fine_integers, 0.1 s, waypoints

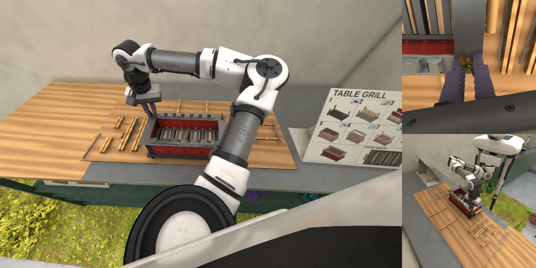R 682 62 144, 0 0 -100, 10 100 0, 13. Base. Head -16 53. Camera 242 -20 535, 58 -17 -80, -28 -96 0
68219,6246,14439,1515,31370,41,1260,0,0,0,-2804,9214

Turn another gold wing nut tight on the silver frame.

68208,6225,14484,1732,31363,36,2958,14,4,3,-2622,9114
